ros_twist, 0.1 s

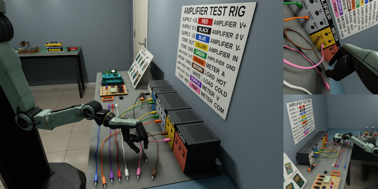R 672 150 58, 62 -22 -76, 72 53 44, 7, tips 20 37 149, 21 75 150, 8 53 90, -13 48 80. Base. Camera 944 -334 576, -44 78 -44, 87 49 1

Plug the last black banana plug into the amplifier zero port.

twist: {linear: {x: 0.046, y: -0.011, z: -0.033}, angular: {x: -0.37, y: 0.29, z: 0.09}}
gripper: {position: 0.007}
thumb: {thumb_x: 0.000, thumb_y: 0.000, thumb_z: 0.000}
index: {index_x: 0.000, index_y: 0.000, index_z: 0.000}
middle: {middle_x: 0.000, middle_y: 0.000, middle_z: 0.000}
ring: {ring_x: 0.000, ring_y: 0.000, ring_z: 0.000}
cmd_vel: {linear: {x: 0.000, y: 0.000}, angular: {z: 0.00}}
